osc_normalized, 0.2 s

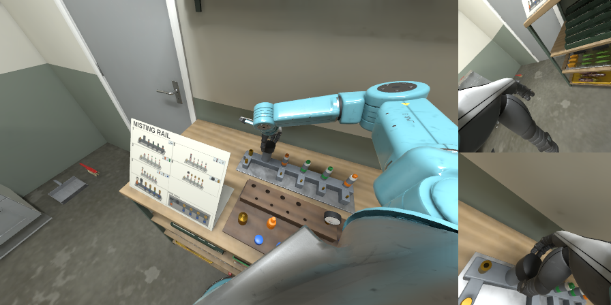R 458 -436 985, 1 -1 -100, 25 -97 1, 61, tips 15 9 124, 24 84 125, 7 85 125. L 150 400 753, 0 0 -100, -100 0 0, 96, tips 15 12 123, 21 -106 124, 4 -106 125. Base. Head -30 46. Camera 116 -40 1438, 61 -35 -71, -50 -87 0

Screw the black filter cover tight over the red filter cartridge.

[-0.007, 0.009, -0.003, 0.014, 0.009, 0.701, -0.26, 0.000, 0.000, 0.000, 0.000, 0.000, 0.000, 0.000, 0.000, 0.000, 0.000, 0.000, 0.000, 0.000, 0.000, 0.000, -1.00, 0.000, 0.000, 0.000, 0.000, 0.000, 0.000, 0.000, 0.000, 0.000, 0.000, 0.000, 0.000, 0.000, 0.000]
